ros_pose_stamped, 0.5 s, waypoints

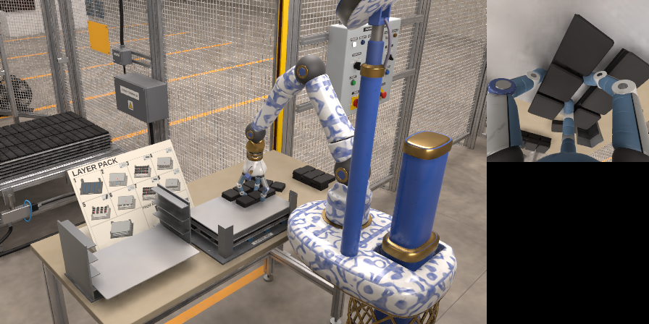R 452 40 882, 0 0 -100, 100 1 0, 57, tips 0 -44 147, 28 17 145, -27 17 145. Base. Camera -696 1166 1773, 66 -62 -43, -68 -74 1
pose: {position: {x: 0.4523, y: 0.0397, z: 0.8821}, orientation: {x: -0.703, y: -0.711, z: 0.001, w: 0.001}}
gripper: {position: 0.0569}
thumb: {thumb_x: 0.0000, thumb_y: -0.0441, thumb_z: 0.1465}
index: {index_x: 0.0279, index_y: 0.0173, index_z: 0.1452}
middle: {middle_x: -0.0275, middle_y: 0.0174, middle_z: 0.1454}
base: {forward: 0.0000, left: 0.0000, turn_left: 0.000}

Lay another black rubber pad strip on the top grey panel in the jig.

pose: {position: {x: 0.4522, y: 0.0399, z: 0.8803}, orientation: {x: -0.703, y: -0.711, z: 0.000, w: 0.000}}
gripper: {position: 0.0575}
thumb: {thumb_x: 0.0000, thumb_y: -0.0455, thumb_z: 0.1465}
index: {index_x: 0.0289, index_y: 0.0174, index_z: 0.1452}
middle: {middle_x: -0.0283, middle_y: 0.0175, middle_z: 0.1452}
base: {forward: 0.0000, left: -0.0001, turn_left: 0.000}
